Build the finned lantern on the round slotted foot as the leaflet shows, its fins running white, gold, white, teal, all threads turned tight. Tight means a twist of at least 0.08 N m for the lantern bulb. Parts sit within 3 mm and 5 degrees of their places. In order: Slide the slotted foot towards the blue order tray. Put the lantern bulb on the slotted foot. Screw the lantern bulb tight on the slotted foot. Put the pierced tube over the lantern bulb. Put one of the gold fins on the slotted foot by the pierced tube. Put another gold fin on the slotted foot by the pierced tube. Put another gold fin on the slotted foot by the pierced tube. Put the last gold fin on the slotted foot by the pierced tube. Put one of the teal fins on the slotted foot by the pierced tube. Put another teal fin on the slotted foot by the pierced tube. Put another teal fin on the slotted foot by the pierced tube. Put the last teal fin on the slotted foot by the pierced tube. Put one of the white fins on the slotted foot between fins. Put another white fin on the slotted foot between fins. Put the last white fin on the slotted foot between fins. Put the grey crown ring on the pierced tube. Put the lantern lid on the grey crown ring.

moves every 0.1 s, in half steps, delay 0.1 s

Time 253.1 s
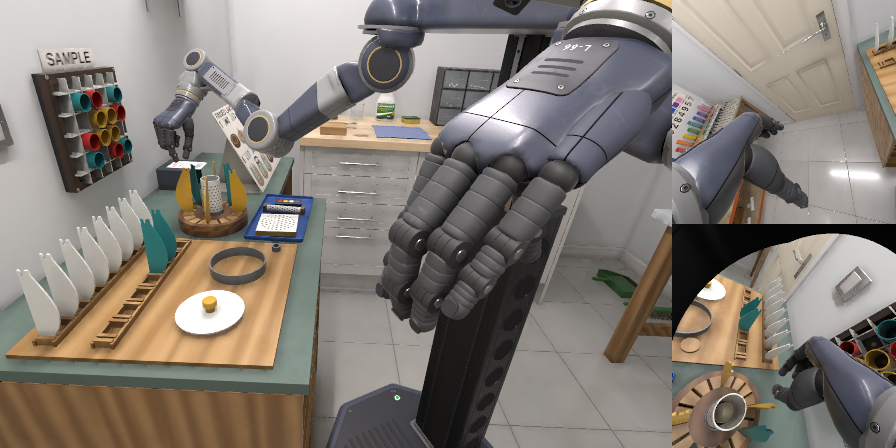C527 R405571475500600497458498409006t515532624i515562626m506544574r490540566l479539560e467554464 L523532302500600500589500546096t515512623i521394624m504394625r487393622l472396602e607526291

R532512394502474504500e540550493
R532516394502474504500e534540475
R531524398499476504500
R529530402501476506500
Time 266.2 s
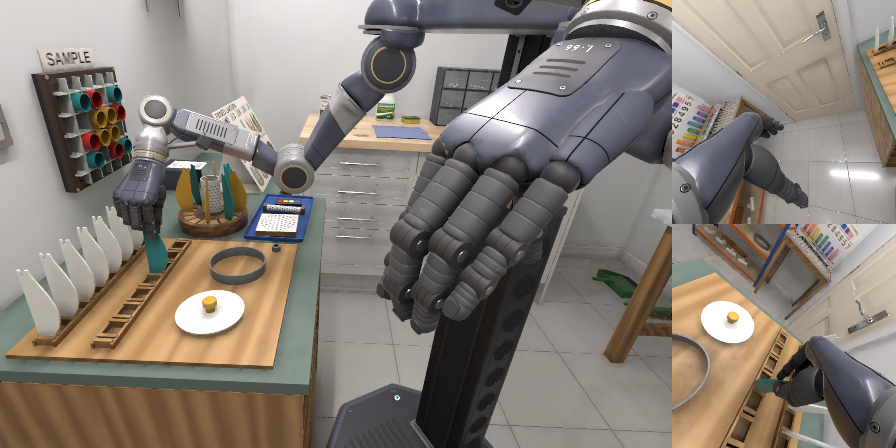C527 R411591415496600500500500400000t515535625i516552626m506543574r490540566l479539559e479567455 L523532302500600500589500546096t515512623i521394624m504394625r487393622l472396602e607526291

Rt501511497i501495497l501500497
Rt501511497i501495498m500500497r500500497
Rm500500497r500500497l501501498
Rm500500497l501501498
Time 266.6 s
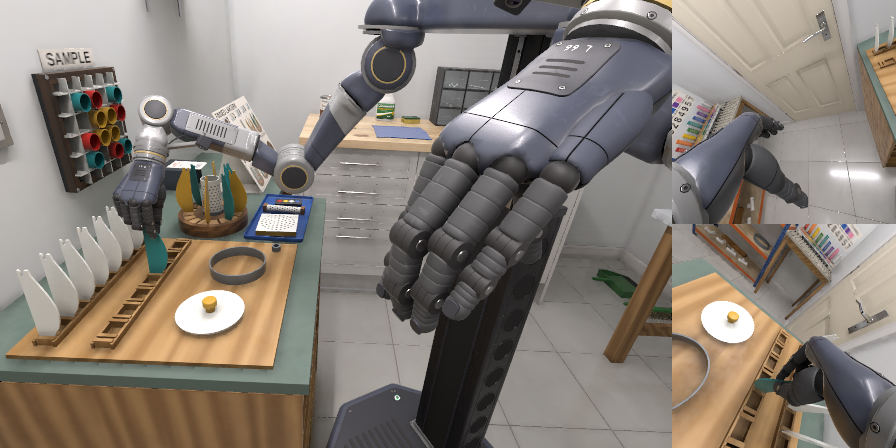C527 R411591415496600500500500400000t515536625i517550624m506545571r490540563l479539556e479567455 L523532302500600500589500546096t515512623i521394624m504394625r487393622l472396602e607526291

R502496501m500500497r500500497l500500498
R502474501498504499500m500500497r500500497l500500498
R502450501498510499500i501494498m500500497l500500498
R501454508499520502500m500500497r500501497l500501498
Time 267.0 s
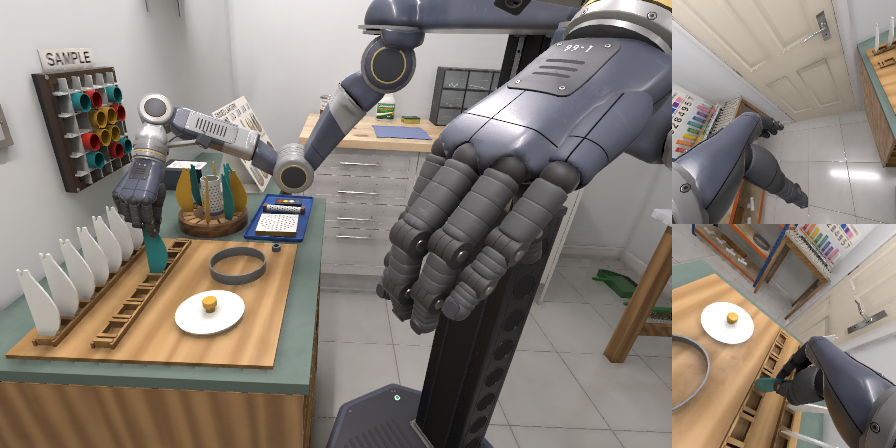C527 R411587415496600500498500400000t515538624i517552625m506545567r490540559l479540554e478566455 L523532302500600500589500546096t515512623i521394624m504394625r487393622l472396602e607526291

R499470514499530504500
R497482520499536502500t501508498i501492497m500500497l500501499
R494488525499538502500
R492492531500536503500r499501499l500501499
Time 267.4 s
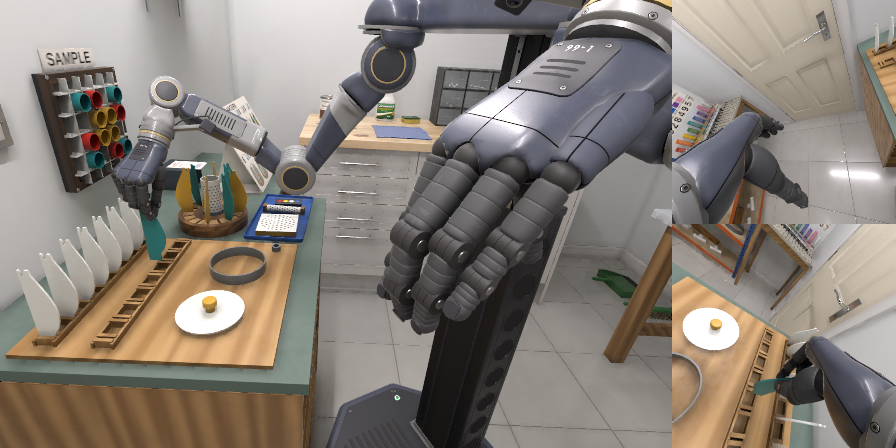C527 R410581418495600500474499403000t515538624i517552625m506545564r490541557l478541552e481569456 L523532302500600500589500546096t515512623i521394624m504394625r487393622l472396602e607526291

R492496534500536503500
R492498534500536503500
R492496534500536503500
R489496534500536503500
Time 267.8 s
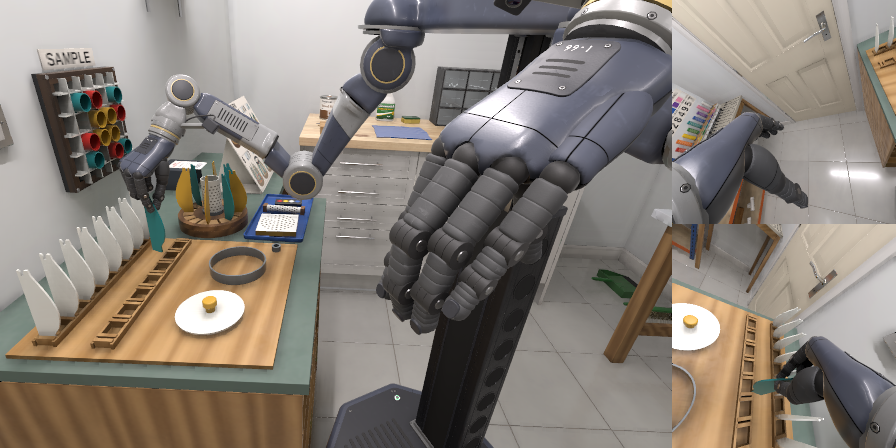C527 R408580425493600502449498414000t514538625i517552625m506545563r490542556l478542551e486572456 L523532302500600500589500546096t515512623i521394624m504394625r487393622l472396602e607526291

R489496534502536504500
R492496534502536504500
R492496534500536503500
R490496533500536503500
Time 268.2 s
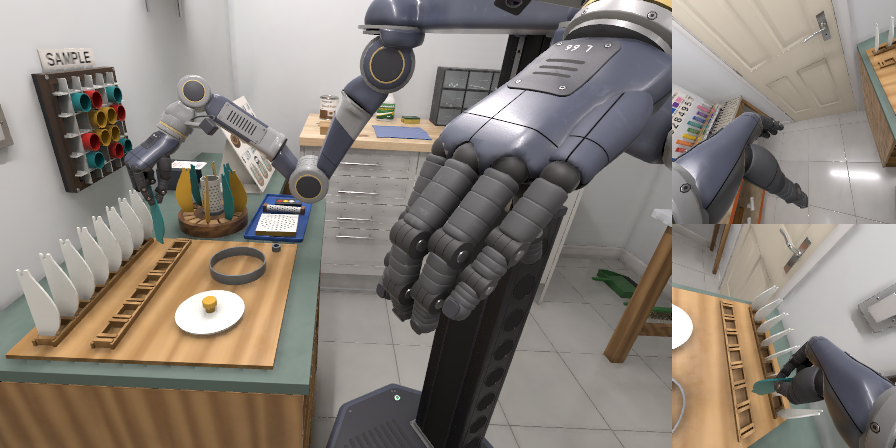C527 R406580432492600505429497429000t514538625i517552625m506545563r490542556l478542551e488574456 L523532302500600500589500546096t515512623i521394624m504394625r487393622l472396602e607526291

R490496533502536504500
R490496533503536502500
R492496534503536502500
R492498534502536504500
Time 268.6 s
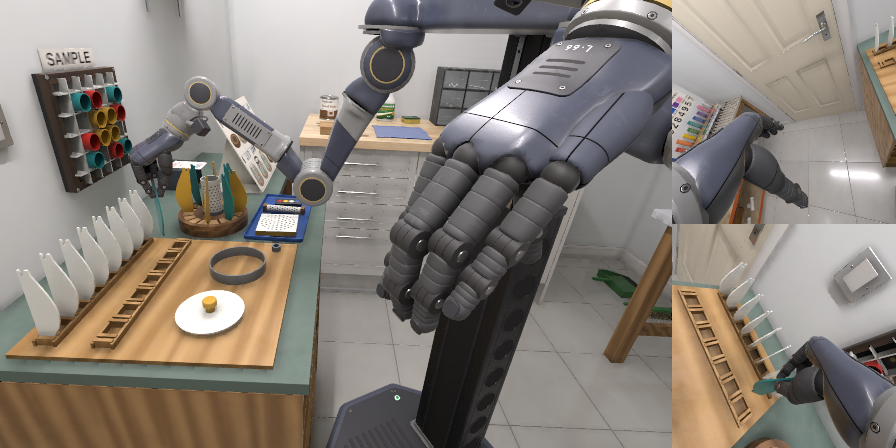C527 R404579439491599508412496452000t514538625i517552625m506545563r490542556l478542551e490575455 L523532302500600500589500546096t515512623i521394624m504394625r487393622l472396602e607526291

R490498533503538502500
R490496533503538502500
R490494533502536501500
R490496533502536501500
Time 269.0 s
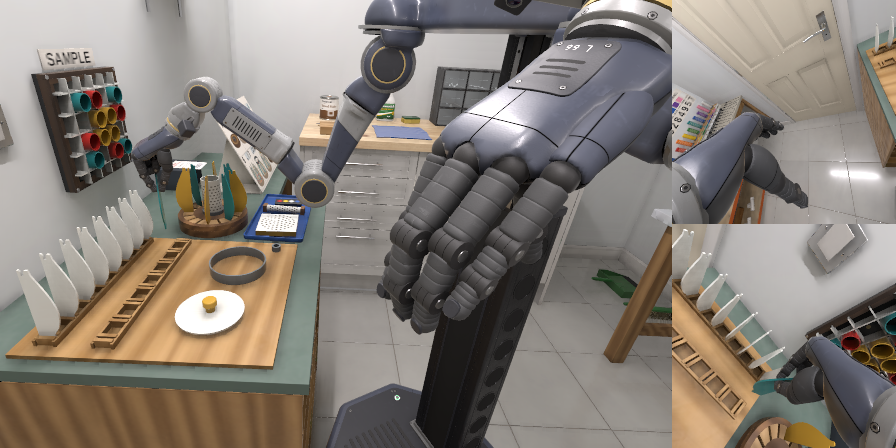C527 R401578448493599512402495482000t514538625i517552625m506545563r490542556l478542551e491575454 L523532302500600500589500546096t515512623i521394624m504394625r487393622l472396602e607526291

R490496533503536502500
R490498533504536501500
R490496533504536501500e485492504
R492496534503536502500
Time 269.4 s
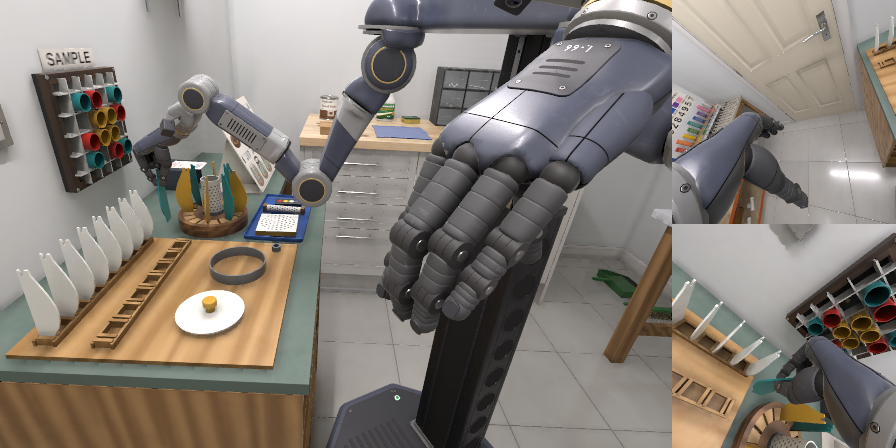C527 R399578454496599515400495507000t514538625i517552625m506545563r490542556l478542551e489574453 L523532302500600500589500546096t515512623i521394624m504394625r487393622l472396602e607526291

R494498535503536500500
R499498532503536500500t502508497i501493497r500501499
R503498530504536501500
R510502530504536501500
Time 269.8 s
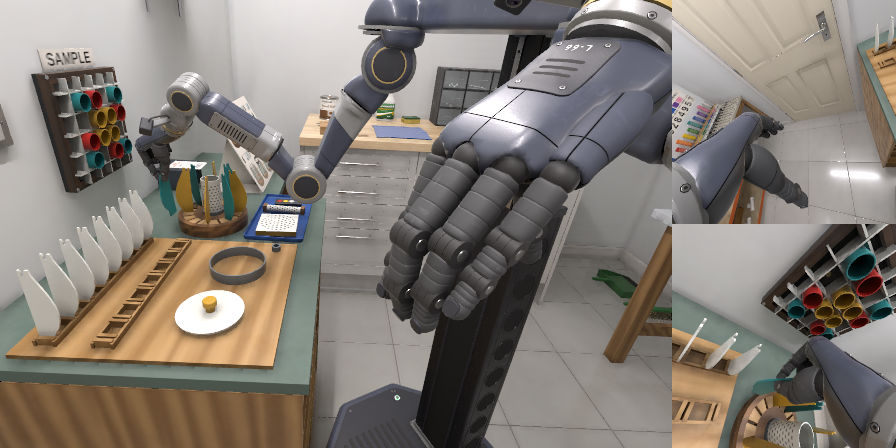C527 R398577461500598518406494534000t514538625i517552625m506545563r490542556l478542551e486572453 L523532302500600500589500546096t515512623i521394624m504394625r487393622l472396602e607526291

R516502529503536500500
R518502526503534500500
R518504523503532500500
R514510518503524500500
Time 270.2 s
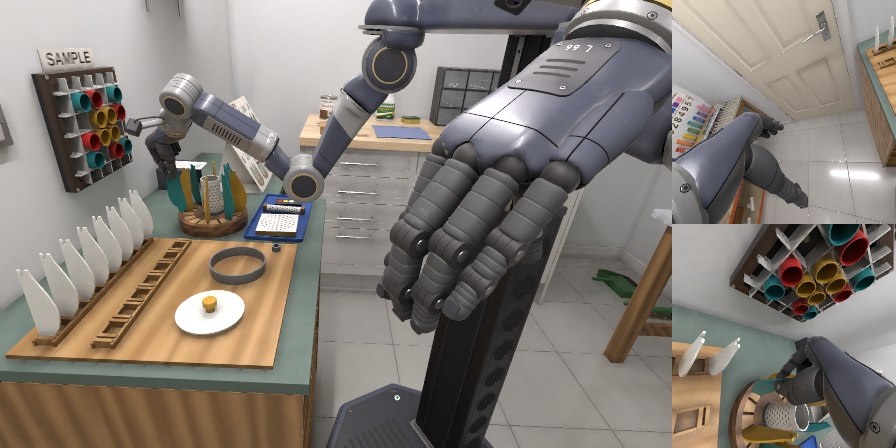C527 R401578468506598520421492561000t515538624i517552625m506545563r490543556l478542551e484572452 L523532302500600500589500546096t515512623i521394624m504394625r487393622l472396602e607526291

R509516512501514498500
R505514506
hold
R503500502500500500500
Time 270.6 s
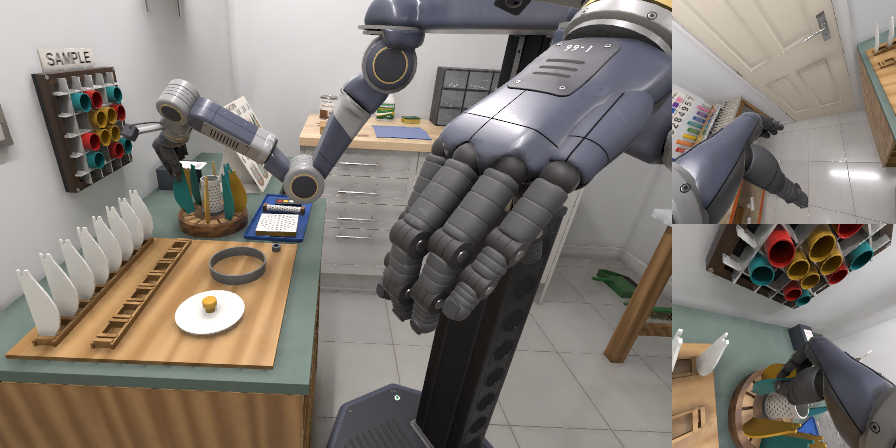C527 R403581470508598520427492568000t515538624i517552625m506545563r490543556l478542551e485572452 L523532302500600500589500546096t515512623i521394624m504394625r487393622l472396602e607526291

hold
hold
hold
R502502501
R502506501498502499500
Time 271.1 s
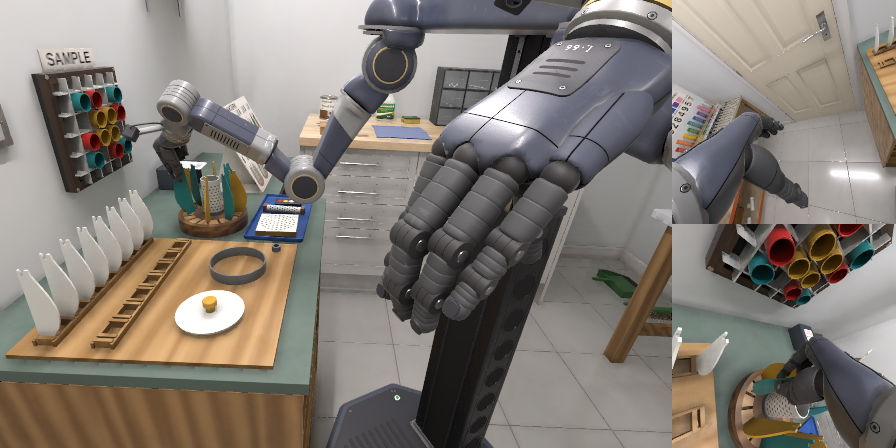C527 R403581470508598520427492568000t515538624i517552625m506545563r490543556l478542551e485572452 L523532302500600500589500546096t515512623i521394624m504394625r487393622l472396602e607526291

R502510501500502497500
R501510498
R501510498
R502508501
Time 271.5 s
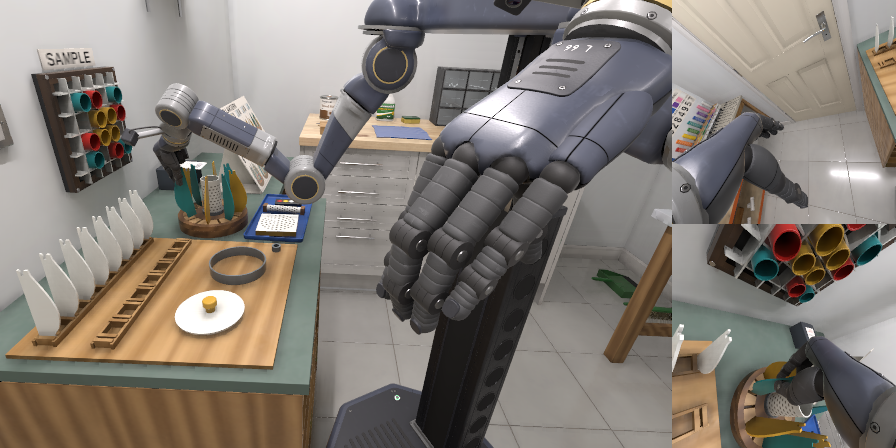C527 R403584470510598520427493568000t515538624i517552625m506545563r490543556l478542551e486572452 L523532302500600500589500546096t515512623i521394624m504394625r487393622l472396602e607526291

R502508501
R500506500
R498504496
R498500496497500500500
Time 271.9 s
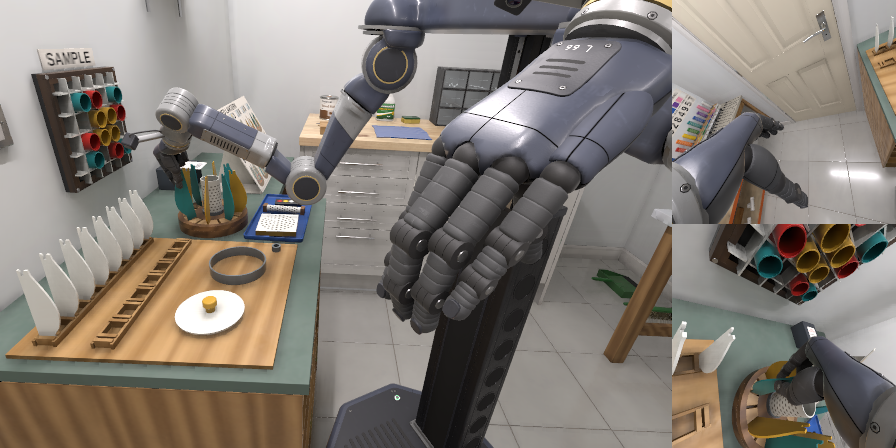C527 R402585469510597520427493568000t515538624i517552625m506545563r490543556l478542551e486572451 L523532302500600500589500546096t515512623i521394624m504394625r487393622l472396602e607526291

R503500502495500504500
R507500510492500507500
R510500513491500508500
R510500513492500507500
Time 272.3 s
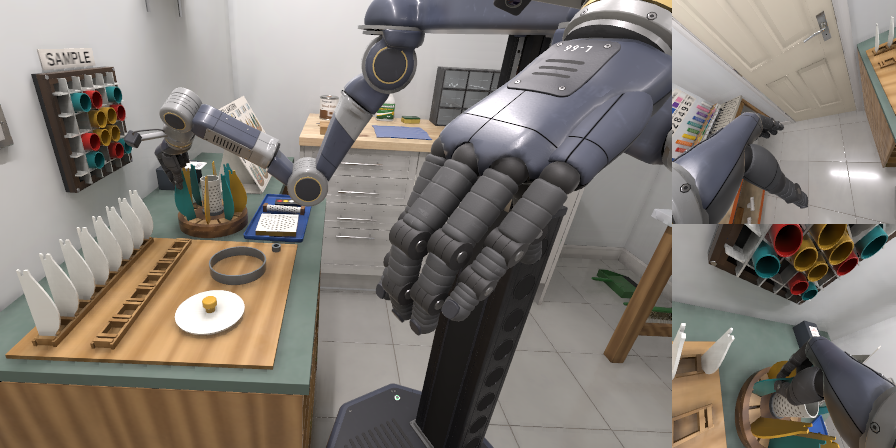C527 R403585470506599516428494569000t515538624i517552625m506545563r490543556l478542551e487573452 L523532302500600500589500546096t515512623i521394624m504394625r487393622l472396602e607526291

R509504512492500504500
R507506510491500506500
R508504509492500507500
R508506509
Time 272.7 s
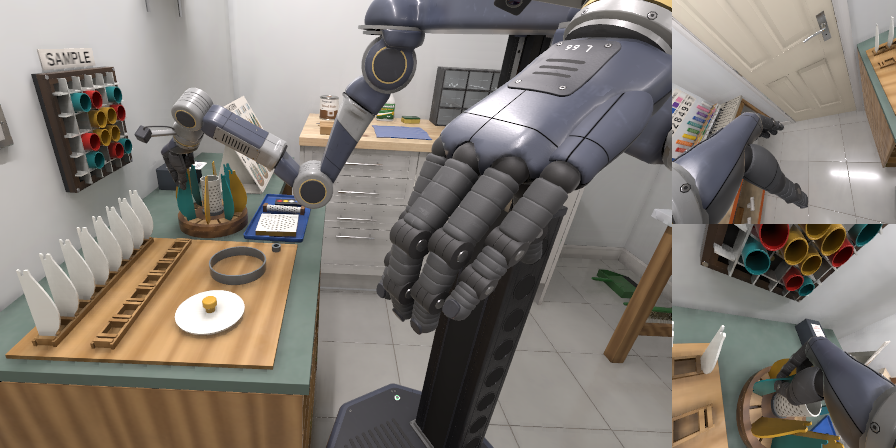C527 R405587472501600509428495569000t515538624i517552625m506545563r490543556l478542551e491576453 L523532302500600500589500546096t515512623i521394624m504394625r487393622l472396602e607526291

R505508506498500503500
R504510505
R502508504
Rt503508497i501494498
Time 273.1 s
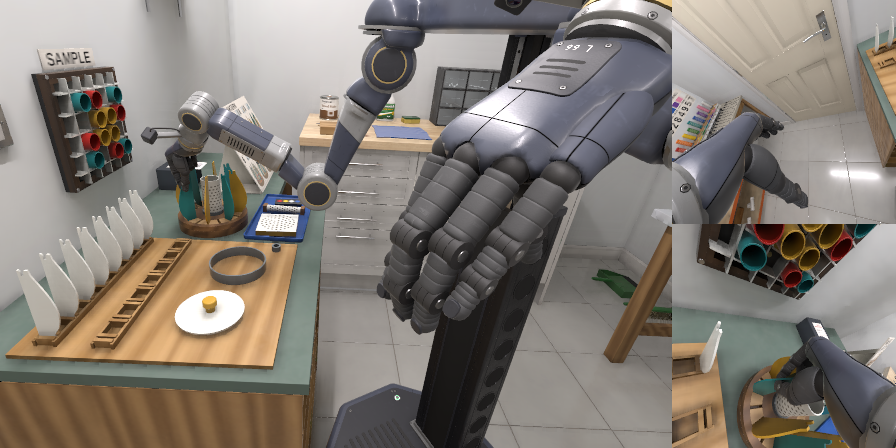C527 R405588473500600508428494569000t515539624i517552625m506545563r490543556l478542551e493576453 L523532302500600500589500546096t515512623i521394624m504394625r487393622l472396602e607526291

hold
R502504501498500499500
hold
hold
Rt501504499i500497499
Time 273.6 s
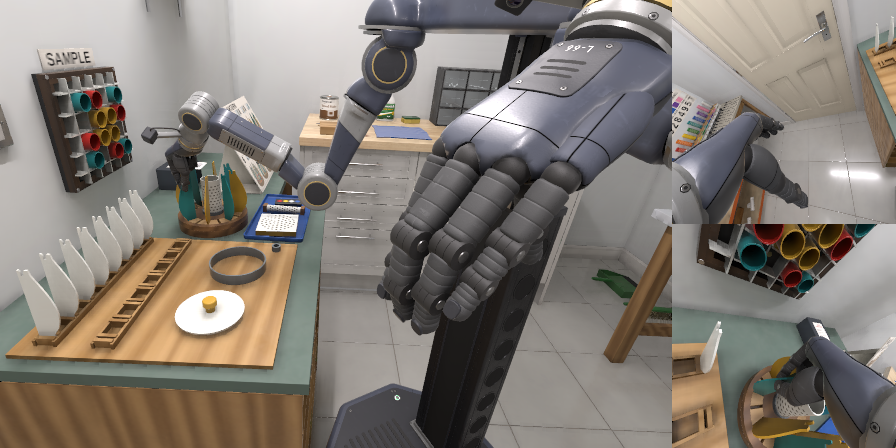C527 R405588473500600507428495569000t515539624i517552625m506545563r490543556l478542551e493576453 L523532302500600500589500546096t515512623i521394624m504394625r487393622l472396602e607526291

Rt500500501i500499500
Rt500498500i500502500
Rt500497500i500503500
Rt500497499i499504500
Rt500495500i499507500m500499503r500499502l500499501
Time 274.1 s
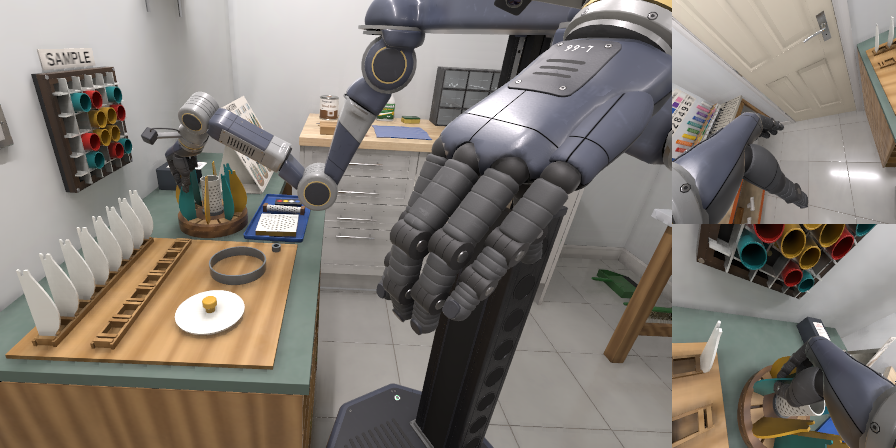C527 R405588473500600507428495569000t515536624i516555625m506545562r490543556l478542551e493576453 L523532302500600500589500546096t515512623i521394624m504394625r487393622l472396602e607526291

R502500501t500497500i499506500m500498505r500498506l501497503
Rt500498500i499505500m500498509r500499504l500499504
Rm500498509r500499503l500499503
Rm500501511r500499505l500501504
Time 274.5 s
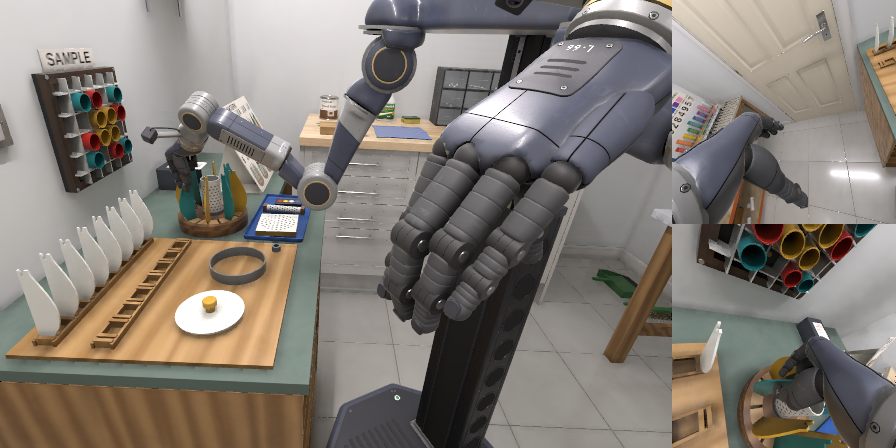C527 R405588473500600508428495569004t515532624i515561625m506542568r490541560l478540555e493576453 L524532302500600500589500546096t515512623i521394624m504394625r487393622l472396602e607526291

Rt500499500m500502510l501499504
Rm500503510r500500504l501499504
R503510502m500502508
Rm499502507
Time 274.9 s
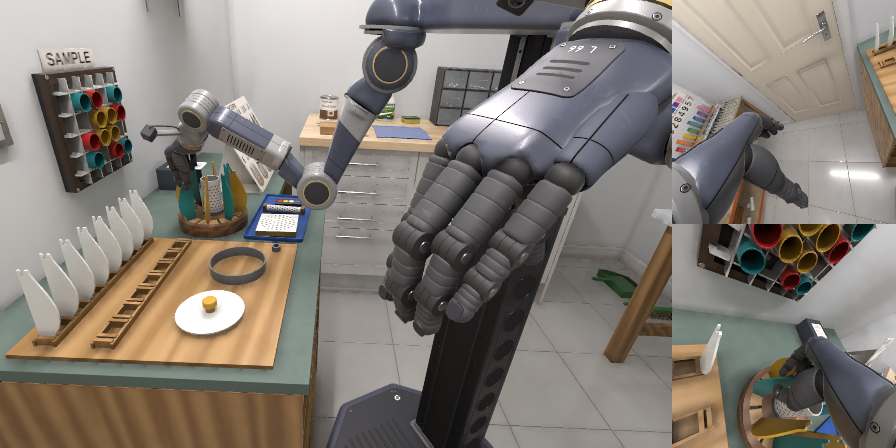C527 R405587472499600508428494569006t515532624i515562625m507544575r490540565l479539559e492576453 L524532301500600500589500546096t515512623i521394624m504394625r487393622l472396602e607526291

R496502495
R484484481m499501505
R477474458497508500500m500501504
R478474436494520505500m500500499
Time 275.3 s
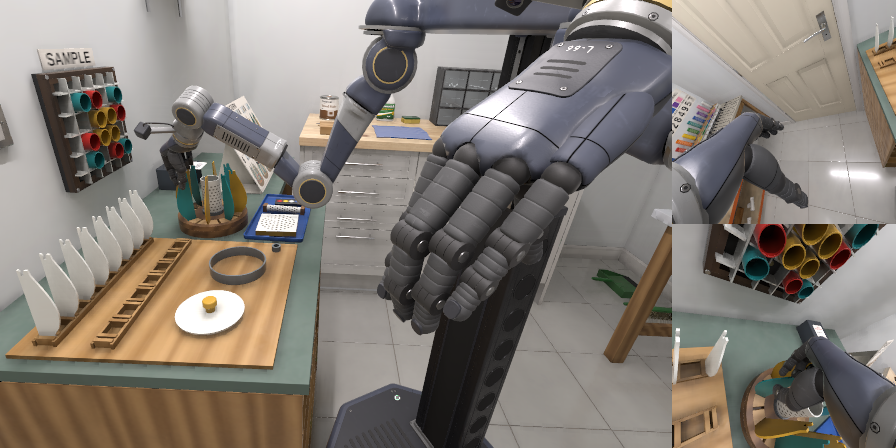C527 R403584469500600507429495570007t515532624i515562625m506545580r490540566l479539559e490575452 L523532302500600500589500546096t515512623i521394624m504394625r487393622l472396602e607526291

R485484426491528508500m500500497
R492494427491530508500m500499496
R494500431491530508500
R495504434490530510500i500501500m500499498
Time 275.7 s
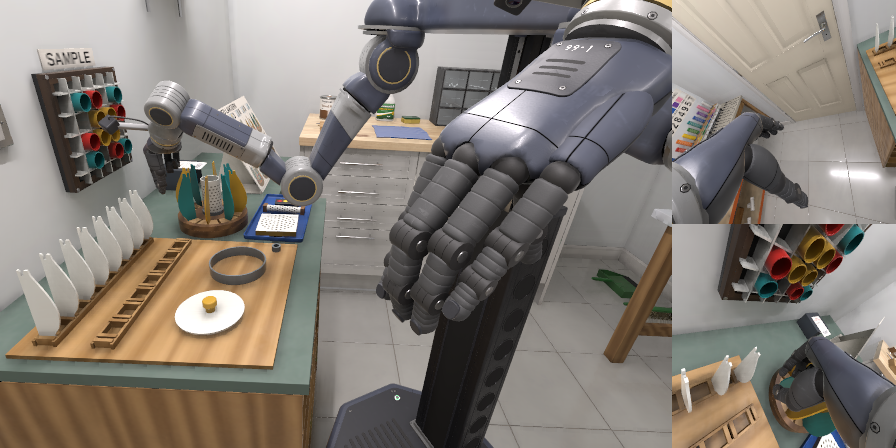C527 R399582453496600502445496583006t515532624i515561625m506545577r490540566l479539559e483571446 L523532302500600500589500546096t515512623i521394624m504394625r487393622l472396602e607526291

R495506434492530511500m500499498
R494506431493532510500
R494504431493532510500m500499498
R496504432493530512500
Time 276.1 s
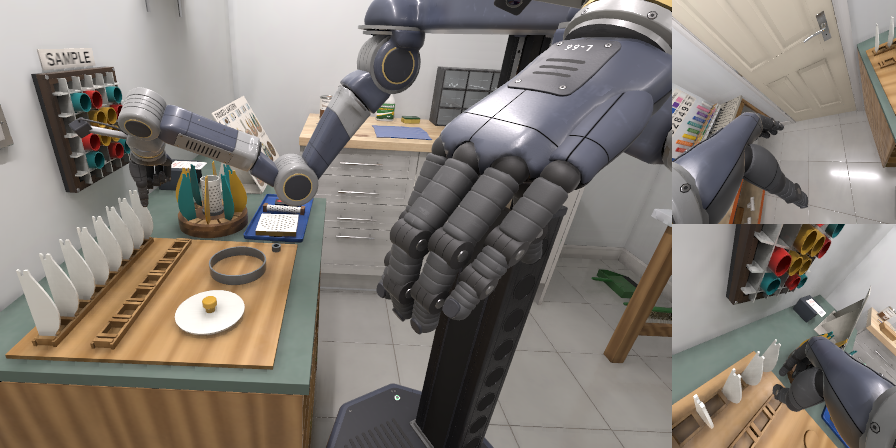C527 R397583435487599498470498595006t515532624i516562625m506544575r490540566l479539559e479566435 L523532302500600500589500546096t515512623i521394624m504394625r487393622l472396602e607526291

R496506432493530512500
R494508431494532511500
R485512436497530510500
R477520448497524510500
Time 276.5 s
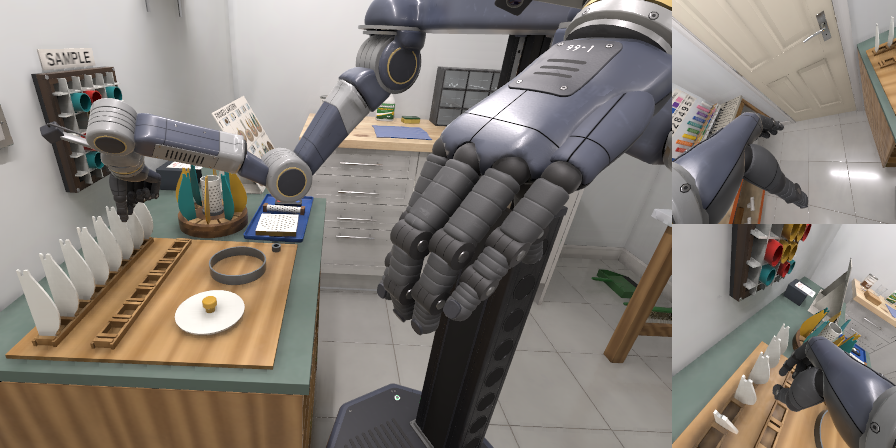C527 R395585421478598499490499600006t515532624i516562625m506544575r490540566l479539559e477562428 L523532302500600500589500546096t515512623i521394624m504394625r487393622l472396602e607526291

R473526465497516508500
R474524485
R480516500
R491508506
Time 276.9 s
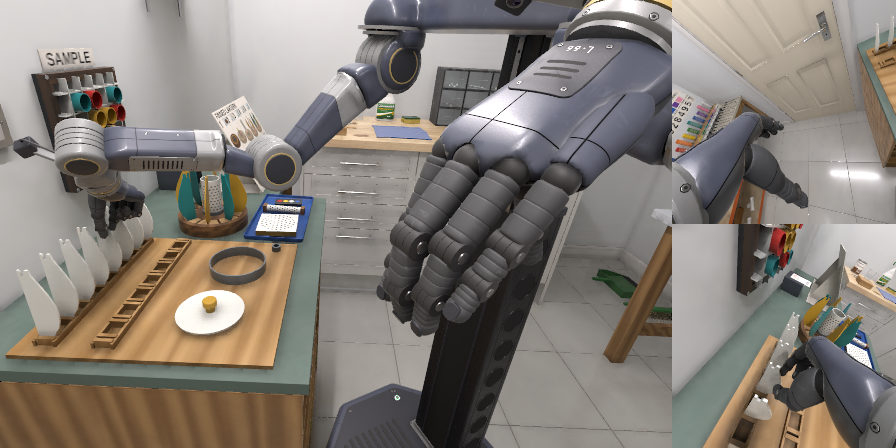C527 R389590415474597500500500600006t515532624i516562625m506544575r490540566l479539559e472553421 L523532301500600500589500546096t515512623i521394624m504394625r487393622l472396602e607526291

hold
hold
hold
Rt500503500i500497500
hold
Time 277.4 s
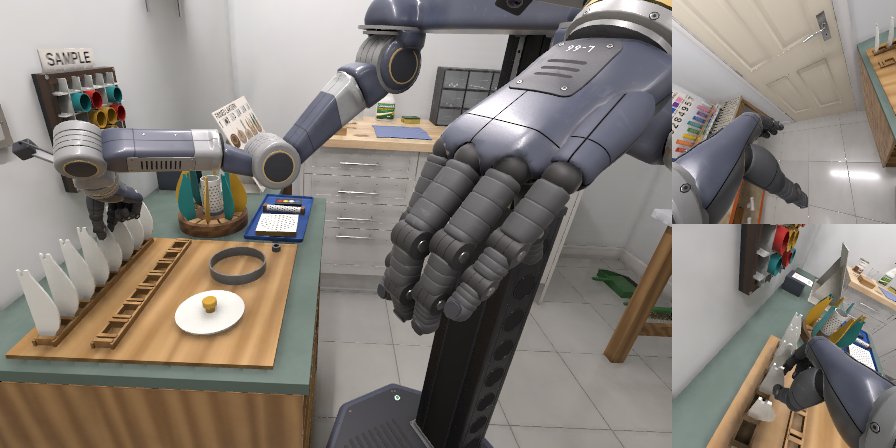C527 R388591415474597500500500600006t515532624i516562625m506544575r490540566l479539559e472553421 L523532302500600500589500546096t515512623i521394624m504394625r487393622l472396602e607526291

Rt500504500i500496500
Rt500503500i500496500
Rt500503500i500496500
Rt500503500i500496500
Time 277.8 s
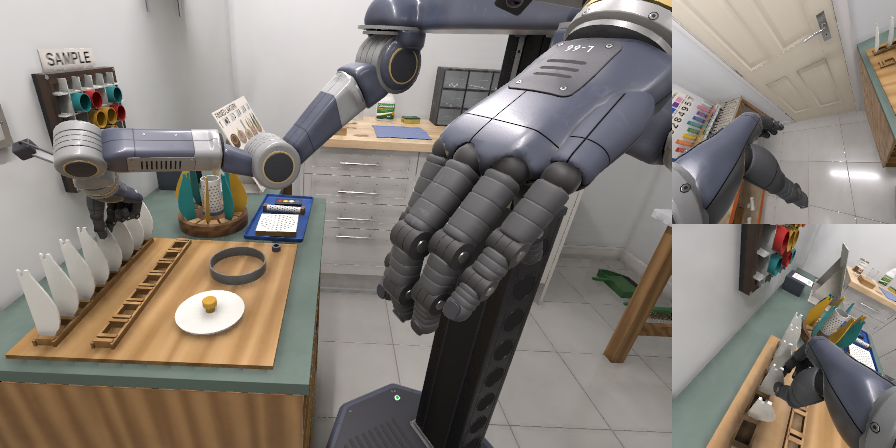C527 R388591415474597500500500600000t515536624i516557625m506543574r490540566l479539559e472553421 L523532302500600500589500546096t515512623i521394624m504394625r487393622l472396602e607526291

Rt500503500i500496500
Rt500503500i500496500
Rt500502500
Rt501503499i501496498m500500499
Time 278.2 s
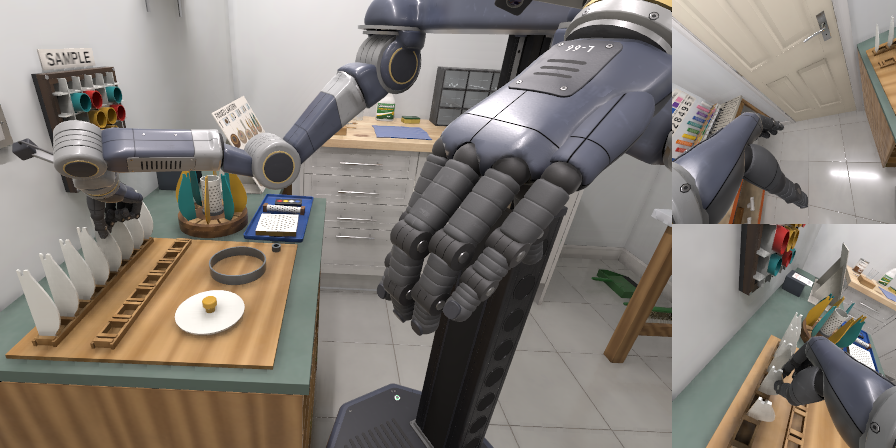C527 R388591415474597500500500600000t515538624i516554626m506543574r490540566l479539559e472553421 L523532302500600500589500546096t515512623i521394624m504394625r487393622l472396602e607526291

Rt501507497i502492496m500500497r500500497l500501498
Rt501508497l501500497
Ri501493498m500500497r500500497l501501497
Rm500500497r500500497l501501498
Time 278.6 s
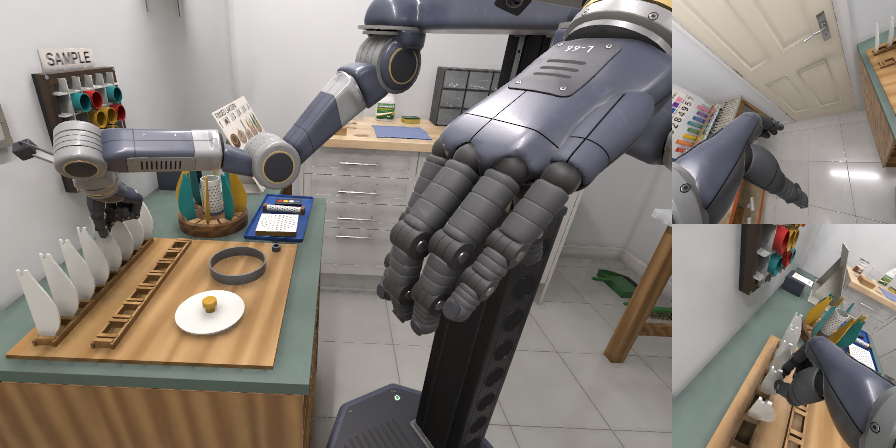C527 R388591415474597500500500600000t515539624i517553625m506543571r490540563l479539557e472553421 L523532302500600500589500546096t515512623i521394624m504394625r487393622l472396602e607526291

Rm500500497l501501498
Rm500500497r500500497l500500498
hold
Rm500500497r500501497l500500498
R502494501
